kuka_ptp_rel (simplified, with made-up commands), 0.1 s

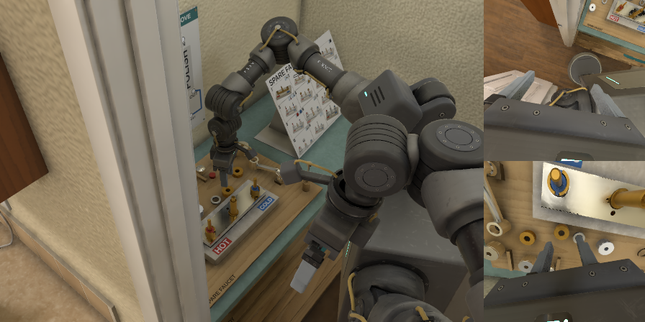R joints 104 42 -123 110 -65 2 -22, 483 -320 92, 0 0 -100, 5 100 0, 45. L joints 14 144 67 130 -70 78 160, 196 243 554, 21 2 -98, -36 -93 -10, 110. Torso joints 753. Base. Camera 217 658 1129, 16 -70 -69, -98 -21 0

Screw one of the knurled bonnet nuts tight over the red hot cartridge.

R: PTP_REL {A1 -1.09, A2 -0.05, A3 -0.16, A4 -0.73, A5 0.66, A6 -0.69, A7 -0.62}
L: PTP_REL {A1 -0.03, A2 0.06, A3 0.05, A4 -0.03, A5 0.06, A6 0.00, A7 0.09}
